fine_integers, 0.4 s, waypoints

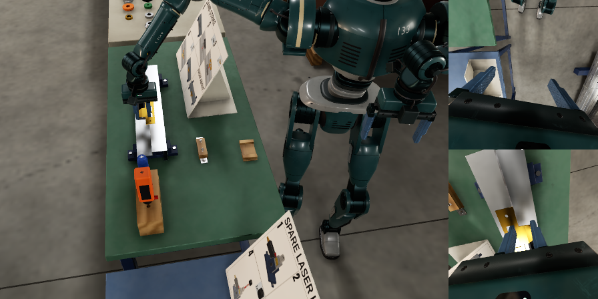R 125 -696 108, 1 -1 -100, 24 -97 1, 29. L 442 -9 394, 0 0 -100, 0 100 0, 110. Base. Camera 1143 -354 1070, -68 -4 -74, -8 100 2
12505,-69642,10793,31126,3783,106,2887,44181,-871,39386,19,-31413,12,11000,0,0,0

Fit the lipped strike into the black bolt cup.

5573,-74661,8747,31051,3943,-20,22,44190,-863,39348,19,-31411,1,11000,12,8,0
